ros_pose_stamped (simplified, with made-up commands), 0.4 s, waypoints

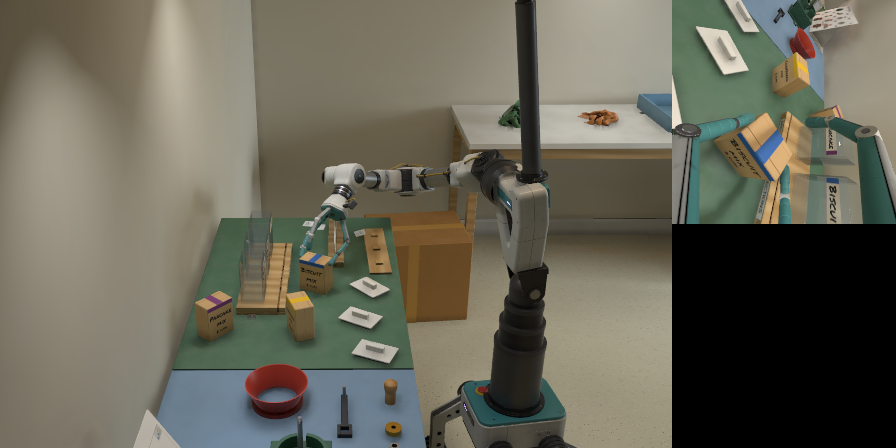R 644 -83 122, 49 67 -56, 86 -28 42, 88, tips 0 -55 199, 36 21 199, -47 29 199. Base. Camera 860 1881 1156, -13 -89 -43, -99 14 0
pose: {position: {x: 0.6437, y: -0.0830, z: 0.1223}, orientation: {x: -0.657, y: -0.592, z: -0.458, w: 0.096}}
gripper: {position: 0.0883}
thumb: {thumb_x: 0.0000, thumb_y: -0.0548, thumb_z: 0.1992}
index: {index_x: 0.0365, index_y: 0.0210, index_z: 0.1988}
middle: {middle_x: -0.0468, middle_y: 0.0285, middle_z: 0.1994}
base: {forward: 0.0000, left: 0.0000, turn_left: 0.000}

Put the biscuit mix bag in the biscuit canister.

pose: {position: {x: 0.6444, y: -0.0834, z: 0.1394}, orientation: {x: -0.667, y: -0.584, z: -0.454, w: 0.091}}
gripper: {position: 0.0609}
thumb: {thumb_x: 0.0000, thumb_y: -0.0390, thumb_z: 0.1981}
index: {index_x: 0.0242, index_y: 0.0144, index_z: 0.1973}
middle: {middle_x: -0.0283, middle_y: 0.0148, middle_z: 0.1973}
